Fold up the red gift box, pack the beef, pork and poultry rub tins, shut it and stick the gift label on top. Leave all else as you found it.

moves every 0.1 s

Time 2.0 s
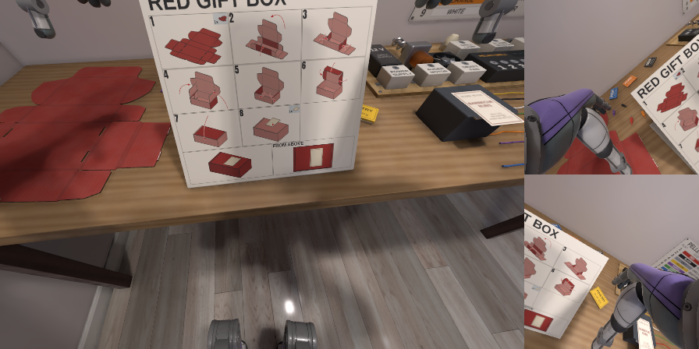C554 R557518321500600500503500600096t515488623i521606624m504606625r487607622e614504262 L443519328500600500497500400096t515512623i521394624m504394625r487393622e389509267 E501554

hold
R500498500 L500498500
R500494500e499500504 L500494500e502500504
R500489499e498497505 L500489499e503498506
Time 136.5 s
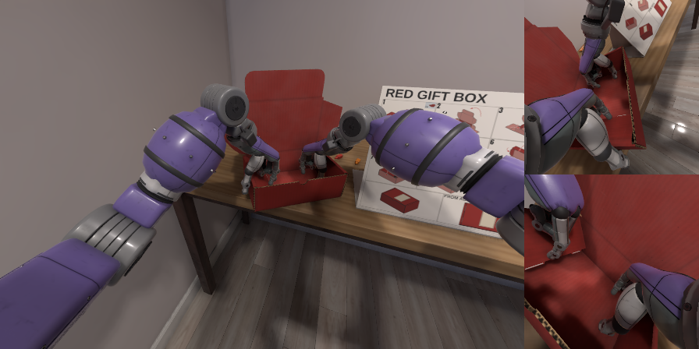C534 R538583370500600500453500588033t515514624i515581625m506543574r490540566e586540284 L501576350486599491420483442048t516500625i515417626m506456574r490460566e444563297 E506534

L501502497497518504500i501507500m500500498r500500497
L501503497498518504500t500495500i501507499m500500498
Ri499503501 L500503497498518504500t500496499
L499502499498514504500t499495499i500506499
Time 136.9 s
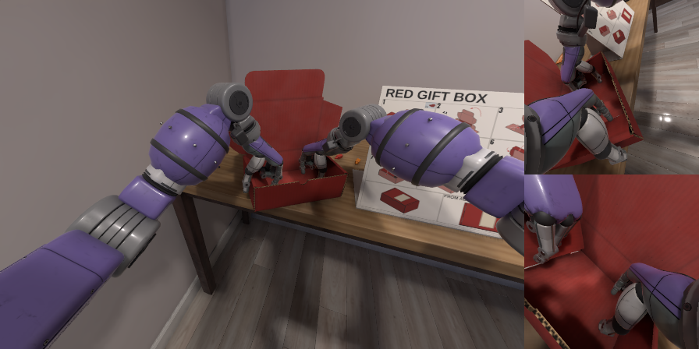C534 R538583370500600501453499588034t515513624i515580625m506543574r490540566e586540284 L501576348478597493409477466037t516492625i516423625m506456572r490460563e446560299 E506534

L498501501498507504500t500495500i500506500m500500499e502489504
Rt501499501 L498500501499502504500t500495500i500508500
L498500501499500505500t500495500i501509500e499490503
Ri500503500 L498499501t500495499i501510499
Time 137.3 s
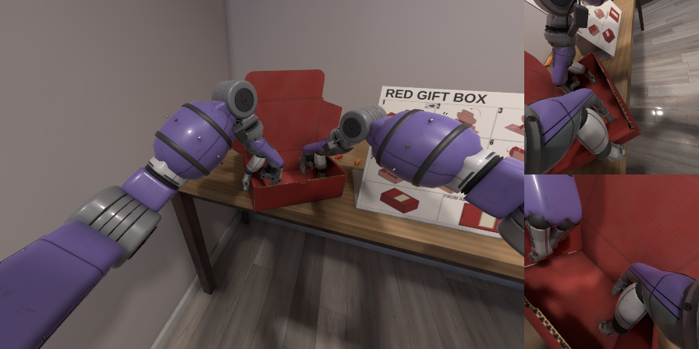C534 R538583370499600501453499588033t515514624i515580626m506543574r490540566e586540284 L500576348472596492408471472030t515486625i515427625m506456571r490460563e447556300 E506534

Ri500503499 L498498501t500494499i501510498
L497498501t500494499i501509498
Ri500502499 L497498500i500508499
Ri500498500 L497498500t499496500i500507499
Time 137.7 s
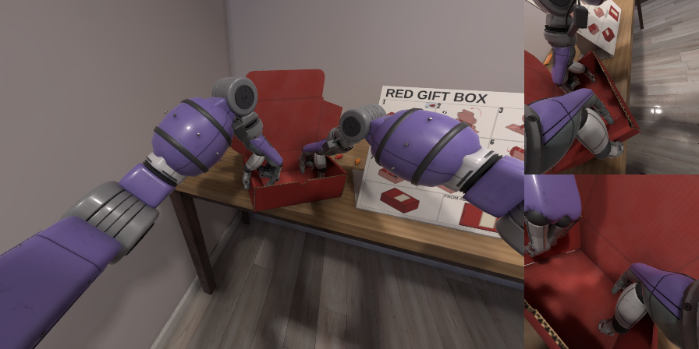C534 R538583370500600500453500588035t515513625i515583625m506543574r490540566e586540285 L499575348471595492409470472021t516481624i516432625m506456571r490460563e446555300 E506534

L498499500499500501500t500497500i500508499
L498499500t500496500i501509499
Ri500498500 L497499500
Lt500496500i501509499
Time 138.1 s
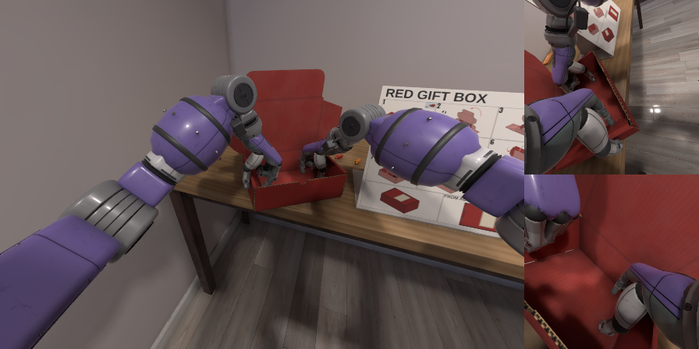C534 R538583370500600500453500588034t515513625i515582625m506543574r490540566e586540285 L498575348470595491409469473017t515477624i515435625m506456571r490460563e446554300 E506534

Lt500496499i501509498
Li501510498
Ri501498500 L500500501t500496500
Lt500496500
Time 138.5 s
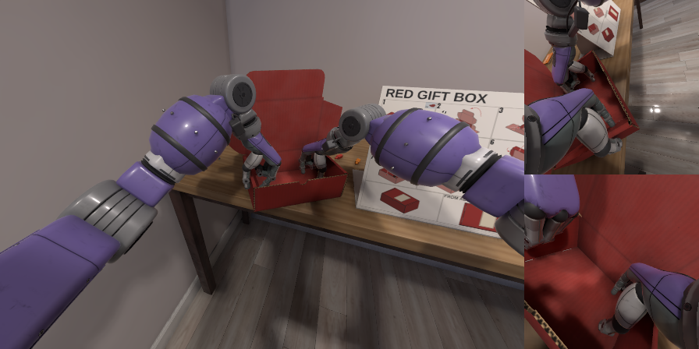C534 R538583370500600500453500588034t515513625i515581625m506543574r490540566e586540285 L498574348470595491409469473013t516475623i516438625m506456571r490460563e446554300 E506534

Lt500494499i501509498r500499499
Lt500492498i501510497
Rt501499500 Lt500491498i501511497m500500499
Lt501490498i502512497m500500498r500500498
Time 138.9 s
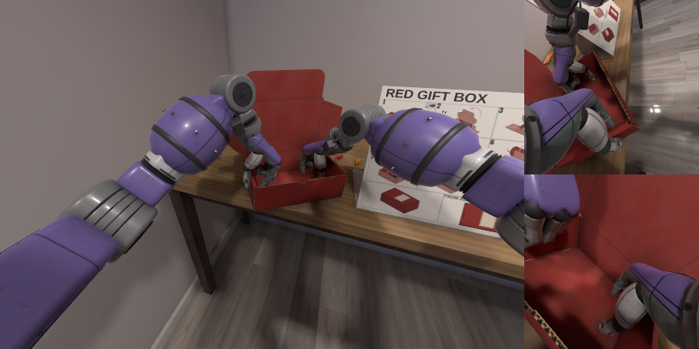C534 R538583370500600500453500588034t515513625i515580625m506543574r490540566e586540285 L498574348470595491409469473011t515474624i516439625m506456570r490459562e446554300 E506534

Lt501489497i502513496m500500497r500500497
L499500500t501487497i502514496m500500497
Lt501485497i502516495m500500497r500499498
Ri500499501 L498501500t501484496i503517494r500499498
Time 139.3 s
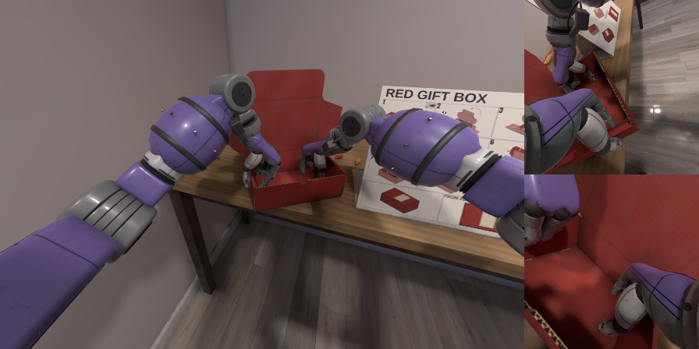C534 R538583370500600500453500588034t515513624i515580625m506543574r490540566e586540284 L498574348471595492409470472010t515473624i515440626m506456567r490459559e446554300 E506534

Li503519493m500499498
Ri499500500 L498501500t502483495i504520492
L497501500501500497500t502482495i504521492
L497500500502500491500t502481494m500501501r500500501
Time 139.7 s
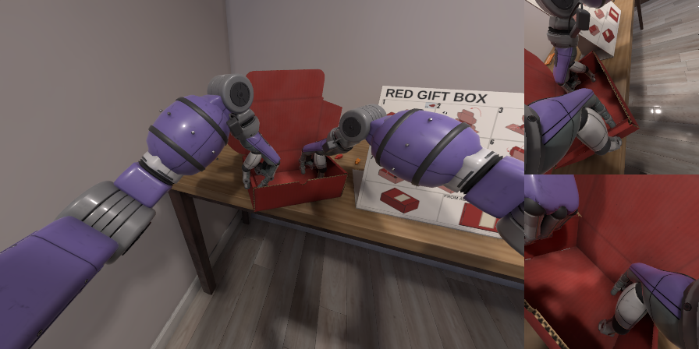C534 R538583370499600501453499588034t515513624i515580626m506543574r490540566e586540284 L497574348473596492408472472009t516472624i517440626m506455565r490458558e444555300 E506534

L496500500503501487500t501481494i502523491
L495499500504501486500t501481494i502524490
L495499500504500486500t502479493i504527488
L496500500504500486500t502479493i504528488
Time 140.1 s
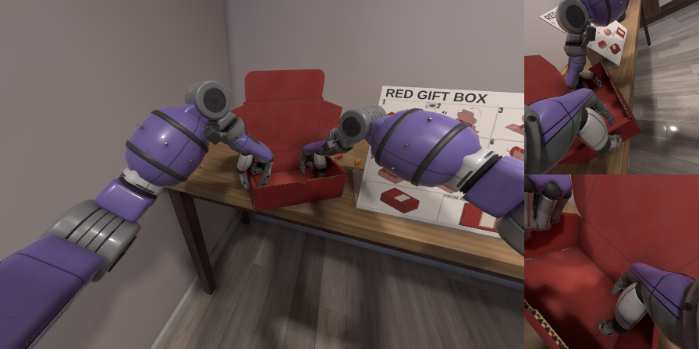C534 R538583370499600500453499588034t515513624i515580625m506543574r490540566e586540284 L497574348492600498404492472006t517469623i520440626m506456566r490458559e438562296 E506534

Ri500501500 L496500500504501485500t501478492i502529486
L495500501504501485500
L496501501503501488500t503476491i506530485
Rt500499500
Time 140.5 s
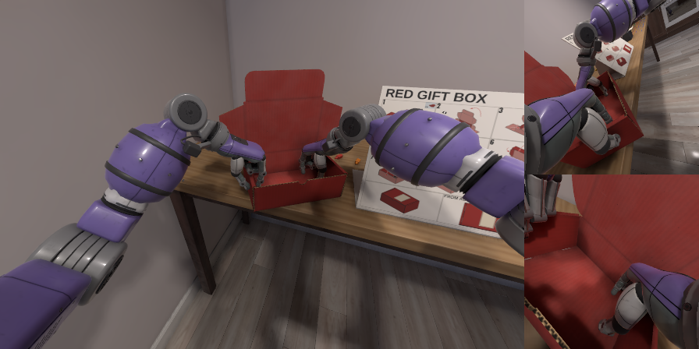C534 R538583370500600500453500588033t515514624i515580625m506543574r490540566e586540284 L496573348512599504405513473004t515468623i516441626m506456566r490458559e433569292 E506534

L499501501t503476491i506532484m500499499r500500499
Ri501500500 Lt503475491i506533483
Lt503477491i506531484m500499498r500499498
Lt503474489i506535481
Lt503478492i506532484m500500498r500499498
Ri500500501 L500501501499499503500t502480493i505529486
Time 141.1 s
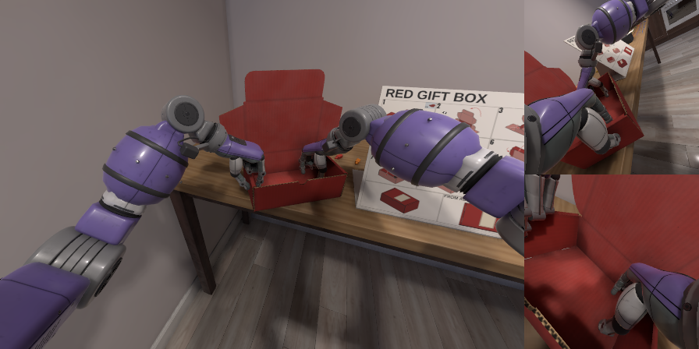C534 R538583370499600500453499588034t516513624i515580625m506543574r490540566e586540284 L496573348513599504405514473004t516467623i516441626m506455564r490457557e432569292 E506534

L502502501498499509500t502487496i504523490m500500498
L503504501497500513500t502490497i504520492
L503505501496500515500t502490498i504519493
Rt499500501 L502506501495499515500t502491498i503517494
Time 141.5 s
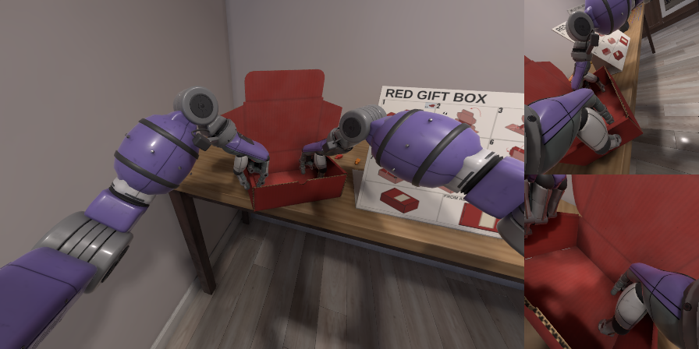C534 R538583370499600501453499588034t515513624i515580626m506543574r490540566e586540284 L496573348497600500404497472006t517470623i519441626m507455562r490457556e436564295 E506534

L503507500495499515500t500492498i499515494
Ri500501500 L502509499495500516500t500493498i499513495m500500501
L501510499494500516500t501493498i500511496
Rt499499500 L500510500495499513500i501509497
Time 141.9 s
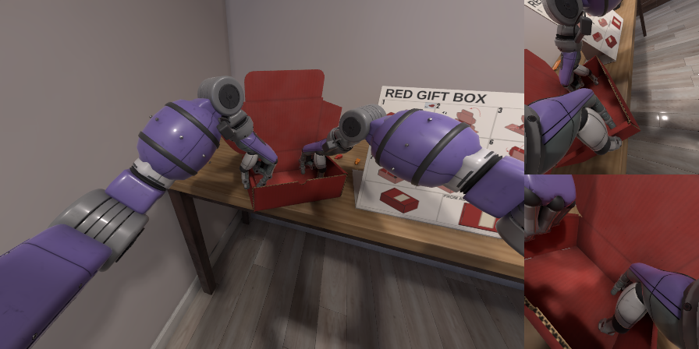C534 R538583370499600500453499588033t515514625i515580626m506543574r490540566e586540285 L497574348477597494407476472009t515473624i516443625m507455563r490457556e443557300 E506534

Ri500500499 Lt503492498i501508498
Li501506498
Li501506499
hold
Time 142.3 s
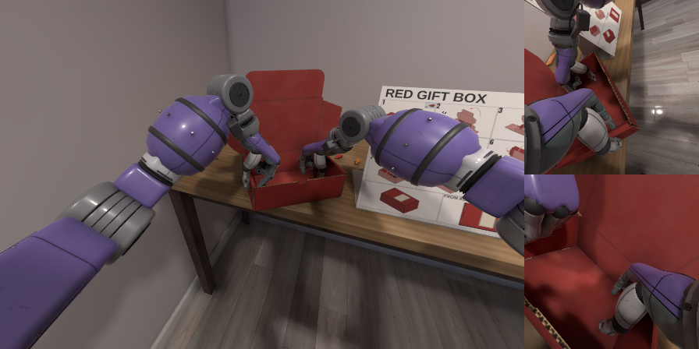C534 R538583370500600500453500588033t515514624i515580625m506543574r490540566e586540285 L498574348472596493408471472010t515475624i516444625m507455563r490457556e445555300 E506534

Rt499498500 L497508499t504480494i503515495m500500502r500501502
L497507499t505467488i505527487
L497506499t507457480i508536478m500500501r500500501
Ri500500501 L498505499t506458480r500500499
L498504499m500500499
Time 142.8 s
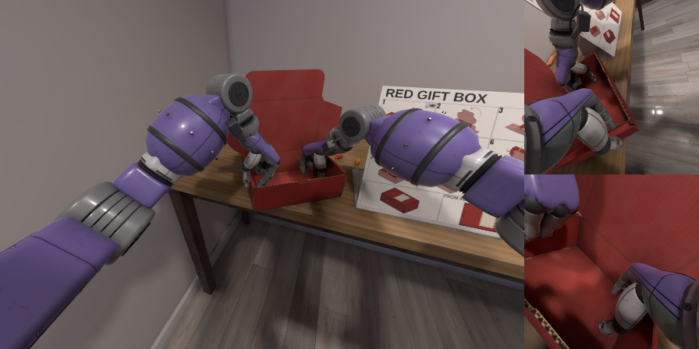C534 R538583370500600500453500588033t515514624i515580625m506543574r490540566e586540285 L498574348473596493408472472008t515473624i516444625m507455564r490457557e445555300 E506534

L498503500t506460481r500500499
Lm500500499
Rt499499500i500501500 L499502500
Lt506461481i507530482
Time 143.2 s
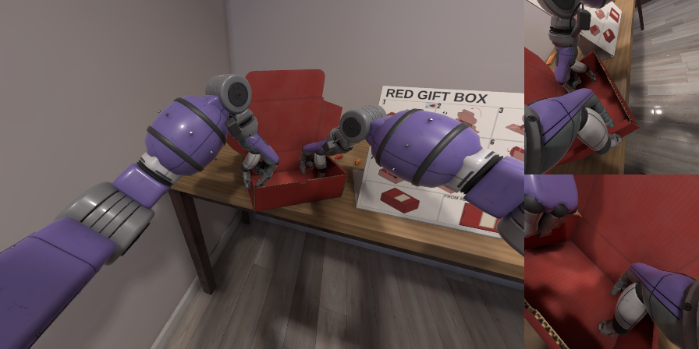C534 R538583370499600501453499588033t515513624i515579626m506543574r490540566e586540284 L497574348472596492409471472001t516469623i517451623m507455563r490457556e445555300 E506534

Ri500502500
Lt504469486i504521488m500500499r500499499
hold
Lt505466484i505525485
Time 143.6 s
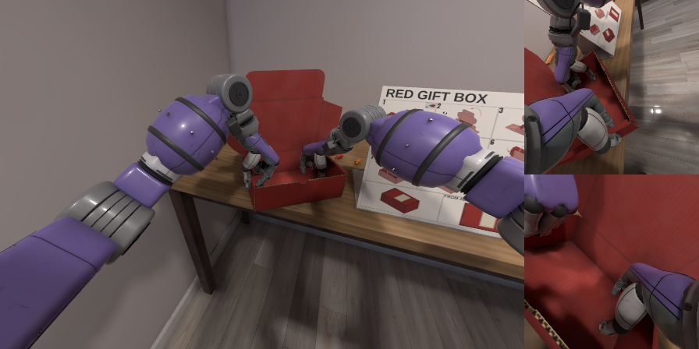C534 R538583370499600501453499588034t515513624i515579625m506543574r490540566e586540284 L497574348471595492409470472001t516469623i517450623m507455563r490457556e445555300 E506534

Rt499500501i500502500 L501501500500501499500t505469486i505524486
Ri500503500 L499501500502501494500t504475490i503518491
L498500500503500489500t503480493i502513494
L497500500504500486500t503484495i502510496
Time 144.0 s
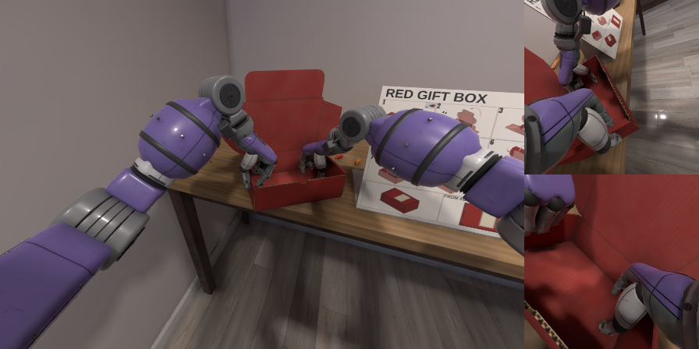C534 R538583370500600500453500588034t515513625i515581625m506543574r490540566e586540285 L497574348480598494406479472001t517469623i517450623m507455562r490456555e442558299 E506534

L496500501504501485500t502487496i501508497
Rt500499500 L496501501504501486500t502489497i501506498
Ri501500500 L496501501504500486500t502490497
Rt500499500 L495501501504500485500i501506497
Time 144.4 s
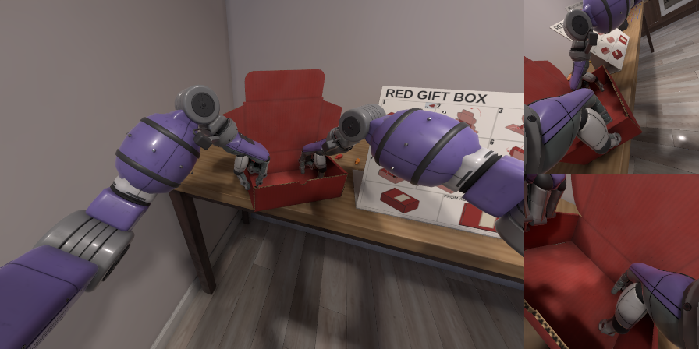C534 R538583370500600500453500588034t515514625i515582625m506543574r490540566e586540285 L496573348501600501404501472001t517467623i517448625m507455562r490456555e435565295 E506534

Ri500499500 L495502501504501486500t502492498
L497504501t502491498i502510497
L499507501
Ri500498500 L500510502t501494499
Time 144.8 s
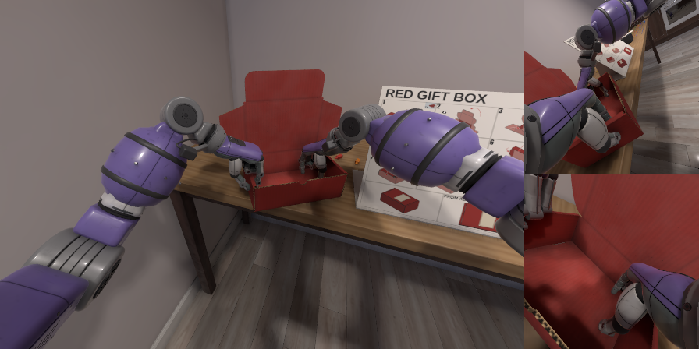C534 R538583370500600500453500588034t515514624i515582625m506543574r490540566e586540285 L495574348514599505405514473000t517465622i517446625m507455562r490456555e432570291 E506534

L499513502i501511496
L499514501
Ri500498500 L499515501t501493498
Ri500498500 L499516501t499493498i502511496
